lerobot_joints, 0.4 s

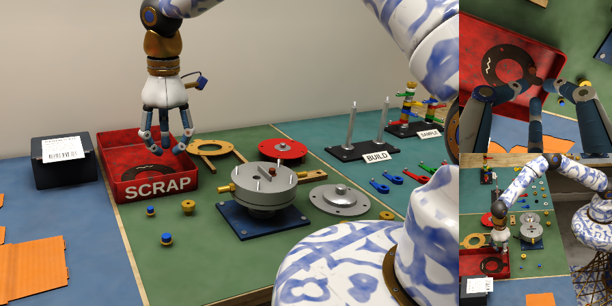R joints 18 56 41 77 -38 61 -131, 620 58 94, 0 0 -100, -94 35 0, 23, tips 0 -19 147, 17 10 147, -16 9 146. Torso joints 572. Base. Camera -65 379 429, 75 -52 -42, -56 -83 3
{"j1.pos": 17.6, "j2.pos": 56.1, "j3.pos": 40.9, "j4.pos": 76.5, "j5.pos": -38.5, "j6.pos": 61.2, "j7.pos": -130.6, "grip.pos": 16, "thumb_x.pos": 0.0, "thumb_y.pos": -19.4, "thumb_z.pos": 146.7, "index_x.pos": 17.0, "index_y.pos": 10.3, "index_z.pos": 146.7, "middle_x.pos": -16.1, "middle_y.pos": 9.2, "middle_z.pos": 146.2, "t1.pos": 572.3, "forward.pos": 0.0, "left.pos": 0.0, "turn_left.pos": 0.0}

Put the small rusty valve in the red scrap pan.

{"j1.pos": 19.3, "j2.pos": 44.2, "j3.pos": 33.2, "j4.pos": 89.4, "j5.pos": -27.7, "j6.pos": 54.6, "j7.pos": -86.3, "grip.pos": 16, "thumb_x.pos": 0.0, "thumb_y.pos": -18.8, "thumb_z.pos": 146.7, "index_x.pos": 16.6, "index_y.pos": 10.0, "index_z.pos": 146.7, "middle_x.pos": -15.5, "middle_y.pos": 9.0, "middle_z.pos": 146.2, "t1.pos": 573.1, "forward.pos": -0.1, "left.pos": -0.1, "turn_left.pos": 0.0}
